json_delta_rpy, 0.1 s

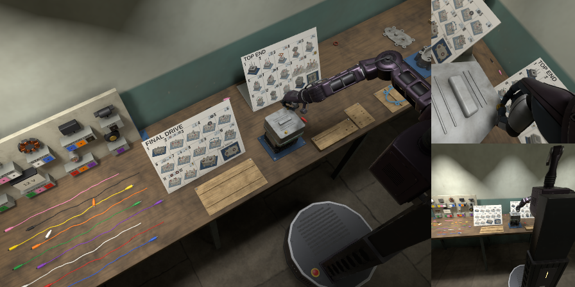R 551 57 193, 0 0 -100, 93 38 0, 0, tips 14 30 90, 16 48 93, 6 37 53, -9 35 47, -18 35 43. Base. Camera -43 695 1407, 44 -19 -88, -49 -87 -5

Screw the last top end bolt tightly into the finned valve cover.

{"arm": {"rotation": {"roll": 0.0, "pitch": 0.0, "yaw": -2.2}}}
